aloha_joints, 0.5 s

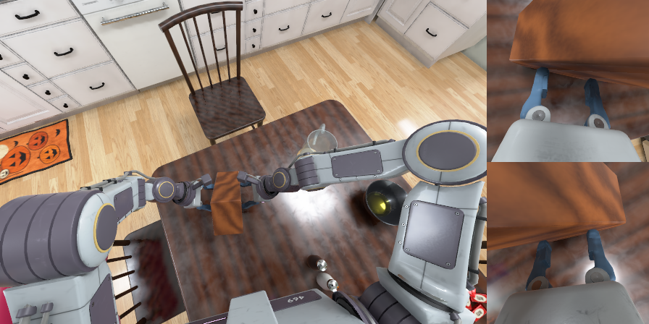R joints 122 25 32 123 3 -2 -85, 333 -45 831, 8 59 -80, 99 -14 0, 55. L joints 128 -10 -8 110 -51 -14 -80, 348 64 832, -8 -59 -80, -99 14 0, 55. Torso joints 480. Base. Head -12 68. Camera 215 -12 1418, 37 -8 -93, -21 -98 0
[2.230, -0.181, -0.139, 1.922, -0.898, -0.248, -1.394, 0.77, 2.137, 0.432, 0.565, 2.145, 0.059, -0.038, -1.476, 0.77, 0.480, 0.000, 0.000, 0.000, -0.216, 1.185]

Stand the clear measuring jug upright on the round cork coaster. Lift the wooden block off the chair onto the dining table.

[2.227, -0.181, -0.140, 1.921, -0.899, -0.244, -1.395, 0.77, 2.139, 0.431, 0.560, 2.147, 0.053, -0.033, -1.479, 0.77, 0.480, 0.000, 0.000, 0.000, -0.213, 1.186]
